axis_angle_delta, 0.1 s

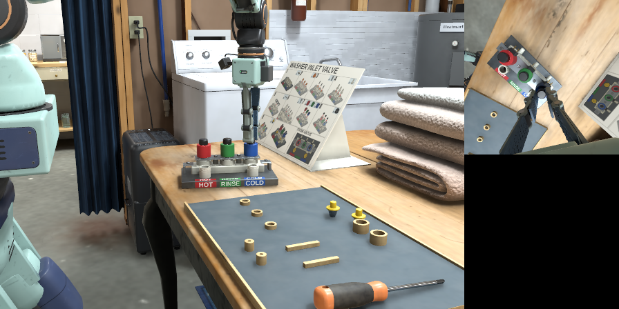R 534 293 877, 0 0 -100, 65 76 0, 21. Camera 160 -765 1112, 28 93 -25, 96 -29 0

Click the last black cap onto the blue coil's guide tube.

position: 0.0 0.0 -0.9; rotation: -0.19 0.97 -0.15 0.2; gripper: 1.3
